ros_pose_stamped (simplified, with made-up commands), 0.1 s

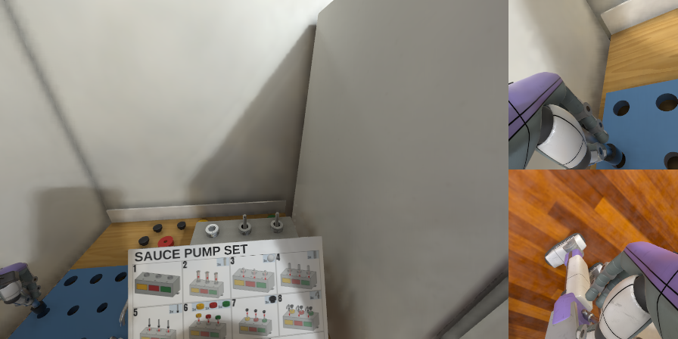R -28 -214 491, 75 43 -50, -60 12 -79, 30, tips 15 25 124, 21 69 125, 4 69 126, -12 70 122. L 295 620 876, 0 0 -100, -70 -72 0, 1, tips 16 -38 124, 24 -51 126, 6 -56 125, -10 -40 60. Base. Camera 172 18 1356, 88 17 -45, 20 -98 0
right_pose: {position: {x: -0.0283, y: -0.2138, z: 0.4908}, orientation: {x: -0.646, y: 0.579, z: -0.153, w: 0.474}}
right_gripper: {position: 0.0295}
right_thumb: {thumb_x: 0.0148, thumb_y: 0.0248, thumb_z: 0.1243}
right_index: {index_x: 0.0210, index_y: 0.0692, index_z: 0.1251}
right_middle: {middle_x: 0.0040, middle_y: 0.0694, middle_z: 0.1258}
right_ring: {ring_x: -0.0125, ring_y: 0.0700, ring_z: 0.1217}
left_pose: {position: {x: 0.2953, y: 0.6205, z: 0.8758}, orientation: {x: 0.927, y: -0.375, z: -0.001, w: 0.000}}
left_gripper: {position: 0.0010}
left_thumb: {thumb_x: 0.0157, thumb_y: -0.0376, thumb_z: 0.1236}
left_index: {index_x: 0.0243, index_y: -0.0510, index_z: 0.1256}
left_middle: {middle_x: 0.0057, middle_y: -0.0562, middle_z: 0.1253}
left_ring: {ring_x: -0.0098, ring_y: -0.0405, ring_z: 0.0598}
base: {forward: 0.0000, left: 0.0000, turn_left: 0.000}

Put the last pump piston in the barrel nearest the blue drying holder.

right_pose: {position: {x: -0.0285, y: -0.2139, z: 0.4907}, orientation: {x: -0.646, y: 0.579, z: -0.153, w: 0.473}}
right_gripper: {position: 0.0296}
right_thumb: {thumb_x: 0.0146, thumb_y: 0.0245, thumb_z: 0.1243}
right_index: {index_x: 0.0210, index_y: 0.0691, index_z: 0.1248}
right_ring: {ring_x: -0.0125, ring_y: 0.0703, ring_z: 0.1218}
left_pose: {position: {x: 0.3138, y: 0.5920, z: 0.9124}, orientation: {x: 0.927, y: -0.375, z: 0.001, w: -0.009}}
left_gripper: {position: 0.0000}
left_thumb: {thumb_x: 0.0159, thumb_y: -0.0451, thumb_z: 0.1208}
left_index: {index_x: 0.0231, index_y: -0.0474, index_z: 0.1243}
left_middle: {middle_x: 0.0056, middle_y: -0.0506, middle_z: 0.1228}
left_ring: {ring_x: -0.0098, ring_y: -0.0410, ring_z: 0.0582}
base: {forward: -0.0002, left: 0.0001, turn_left: 0.000}
